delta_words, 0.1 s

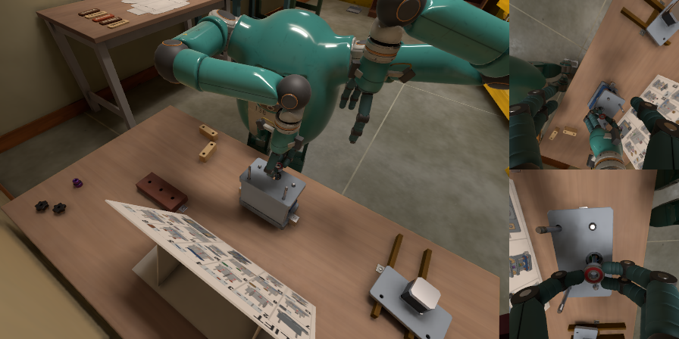R 94 513 453, 0 100 0, 57 0 82, 20, tips 0 -21 130, 12 18 130, -12 16 131. L 245 350 472, 0 100 0, -14 0 -99, 107, tips 0 63 145, 12 -62 146, -12 -62 146. Base. Camera 682, 4 75 66, 100 -6 0

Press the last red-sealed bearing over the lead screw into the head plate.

R right 2 down 15 near 1 close 15t500504498i500496498m500497499 L right 0 open 1t500501500i500500500m500500500 B500500500
